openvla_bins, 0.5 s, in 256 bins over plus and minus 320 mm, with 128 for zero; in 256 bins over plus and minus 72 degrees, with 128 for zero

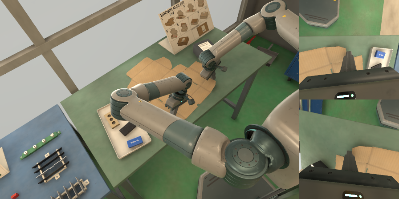R 396 -138 1240, 39 28 88, -59 81 1, 0. L 119 116 1105, -15 78 61, -69 36 -63, 0. Base. Camera 1869, -13 -57 -81

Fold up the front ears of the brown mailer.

130 123 125 115 118 136 0 125 127 123 141 138 119 0 128 128 128
